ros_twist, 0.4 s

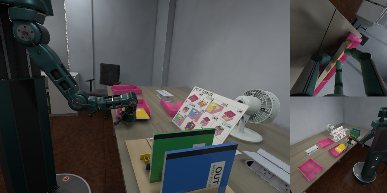R 316 403 791, -55 67 -50, -33 38 87, 27, tips 0 -14 154, 23 13 154, -21 12 154. Base. Camera 818 -398 1211, -41 87 -27, 89 44 7

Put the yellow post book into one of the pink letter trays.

twist: {linear: {x: 0.003, y: -0.001, z: -0.020}, angular: {x: -0.19, y: -0.17, z: -0.02}}
gripper: {position: 0.014}
thumb: {thumb_x: 0.000, thumb_y: 0.000, thumb_z: 0.000}
index: {index_x: 0.000, index_y: 0.000, index_z: 0.000}
middle: {middle_x: 0.000, middle_y: 0.000, middle_z: 0.000}
cmd_vel: {linear: {x: 0.000, y: 0.000}, angular: {z: 0.000}}
